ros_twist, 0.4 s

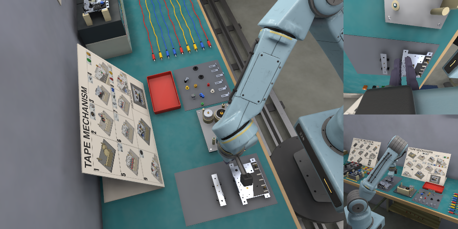R 490 26 70, 0 0 -100, -94 -34 0, 9. Camera 622 276 791, 0 -52 -85, -97 19 -12

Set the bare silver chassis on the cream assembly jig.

twist: {linear: {x: -0.012, y: 0.127, z: -0.051}, angular: {x: -0.01, y: 0.00, z: -0.70}}
gripper: {position: 0.009}
